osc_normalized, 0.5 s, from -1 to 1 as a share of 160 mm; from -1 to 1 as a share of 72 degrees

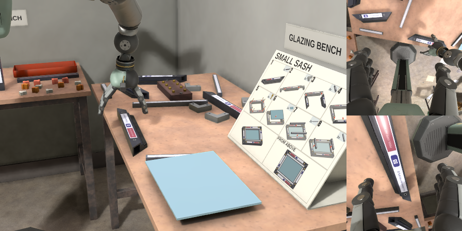R 434 -175 82, -6 14 -99, -96 28 9, 126, tips 0 -75 145, 23 74 147, 0 74 147, -23 74 147. L 485 14 460, 0 0 -100, 0 -100 0, 126, tips 0 76 145, 23 -74 147, 0 -74 147, -23 -74 147. Base. Camera 72 -1440 548, 37 86 -35, 92 -40 -1

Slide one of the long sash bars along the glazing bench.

[0.087, -0.127, -0.030, -0.098, -0.041, 0.100, -1.00, 0.000, 0.000, 0.000, 0.000, 0.000, 0.000, 0.000, 0.000, 0.000, 0.000, 0.000, 0.000, 0.000, 0.000, 0.000, 0.000, 0.000, 0.000, -1.00, 0.000, 0.000, 0.000, 0.000, 0.000, 0.000, 0.000, 0.000, 0.000, 0.000, 0.000, 0.000, 0.000, 0.000, 0.000]
